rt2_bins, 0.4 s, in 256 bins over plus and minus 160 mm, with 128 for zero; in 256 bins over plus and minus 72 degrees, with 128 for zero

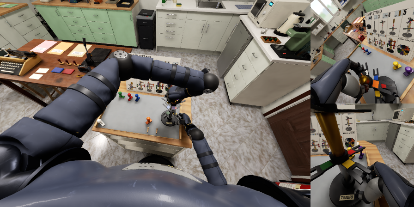R 444 -93 29, 22 58 -78, 94 -34 1, 22, tips 18 21 124, 16 72 125, 6 44 73, -10 41 65, -21 40 59. L 456 -50 240, -1 0 -100, -32 -95 1, 24, tips 15 -27 125, 24 -66 125, 6 -66 126, -10 -40 66, -21 -39 60. Base. Head 8 57. Camera 118 9 715, 54 8 -84, 14 -99 0

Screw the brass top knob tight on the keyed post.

0 128 128 128 128 128 128 191 128 128 128 128 128 128 128 128 128 128 128 128 128 128 128 128 128 128 128 128 60 235 129 119 125 127 133 127 128 133 126 128 129 125 128 127 126 128 128 128 128 128
